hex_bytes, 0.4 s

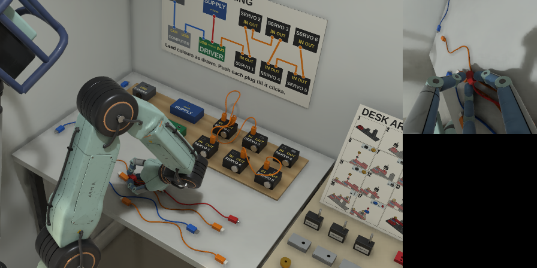R -135 1134 1159, -64 60 48, 49 80 -34, 17, tips 0 -17 146, 15 8 147, -14 6 146. Base. Camera 1152, 3 64 77, 100 -5 0

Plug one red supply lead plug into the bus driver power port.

80582E81F800800800E7F80084780780F80F8027F57FE7F8800800800
